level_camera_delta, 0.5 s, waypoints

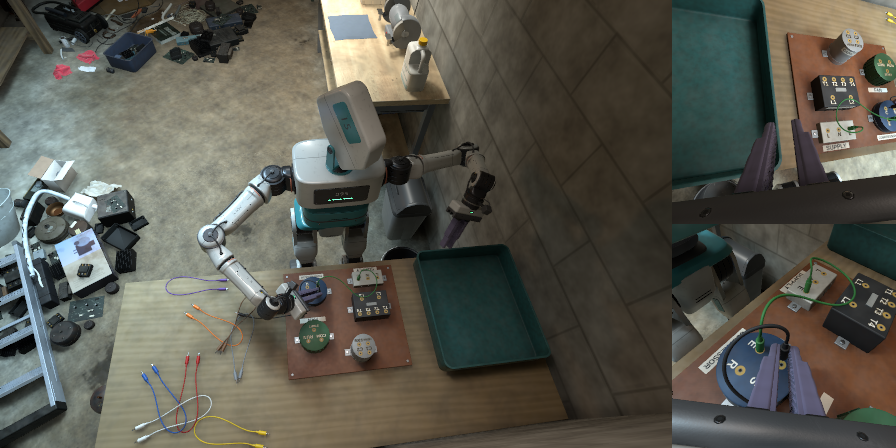R 3 1316 481, 60 66 45, 60 0 -80, 11. L 473 1139 614, -30 82 -49, -91 -40 -12, 20. Base. Camera 1411, 5 86 52, 100 -6 0

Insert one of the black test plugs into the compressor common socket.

R499504500500500500489 B500500500
